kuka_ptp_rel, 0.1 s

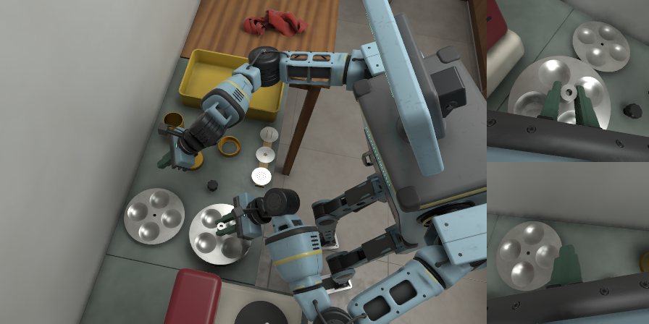R joints 101 28 -73 84 -138 75 56, 700 -163 122, 64 -2 -77, -2 -100 2, 0. L joints 95 24 -79 113 -152 90 77, 560 50 107, 71 -5 -70, -7 -100 0, 21. Torso joints 411. Base. Camera 627 397 1107, -14 -47 -87, -98 18 6

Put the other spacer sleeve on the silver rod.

L: PTP_REL {A1 0.01, A2 0.13, A3 0.05, A4 0.23, A5 0.05, A6 0.10, A7 0.02}
L: GRIP(10.1)
